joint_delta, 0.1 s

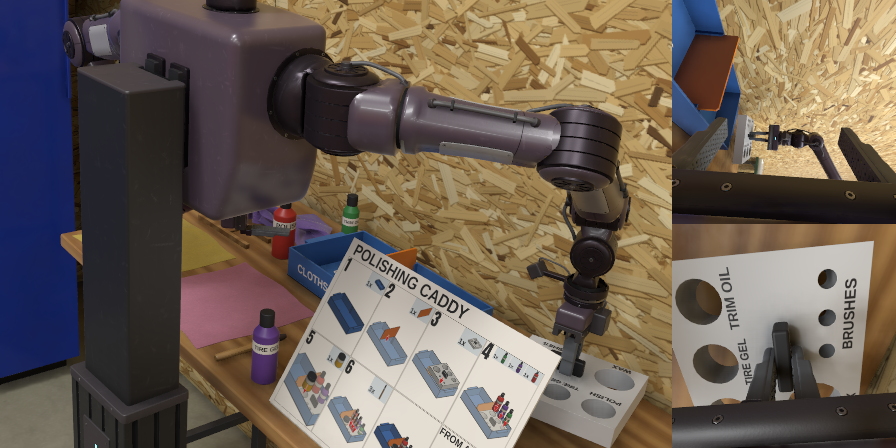R joints 92 58 -124 84 -57 4 12, 477 -397 88, 0 0 -100, 97 25 0, 14. L joints 38 78 -122 119 60 27 -43, 331 176 204, 70 -71 0, 0 0 100, 110. Torso joints 880. Base. Camera -707 -1033 846, 64 66 -39, 74 -67 8

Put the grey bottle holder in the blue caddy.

R537529501566469482466486 B500500500
